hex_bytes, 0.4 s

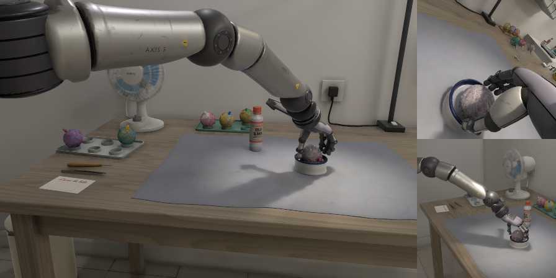R 270 300 857, -3 98 22, 89 -7 45, 64, tips 13 2 104, 18 78 106, 3 78 105, -10 79 102. Camera 355, 0 30 95, 100 0 0

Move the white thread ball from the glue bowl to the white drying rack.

80080080080080080061980384A8017FF7BD8008017AF8008017AD800
